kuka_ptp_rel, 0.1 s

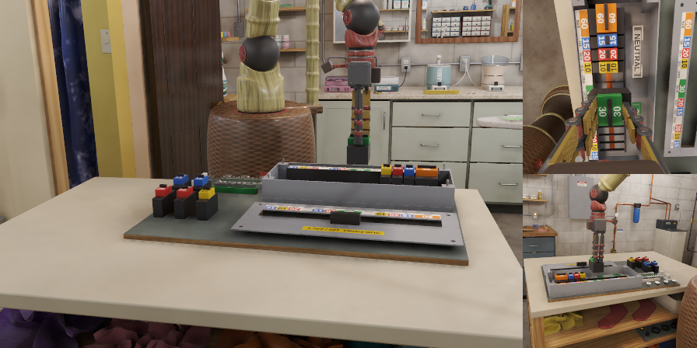R joints -17 15 28 90 0 46 -50, 579 172 163, 0 0 -100, 92 -39 0, 39. Torso joints 277. Camera 1852 -234 410, -96 12 -25, 13 99 -3

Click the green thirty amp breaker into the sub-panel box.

PTP_REL {A1 0.07, A2 0.46, A3 0.23, A4 -0.16, A5 -0.01, A6 -0.51, A7 -0.06}
GRIP(29.8)
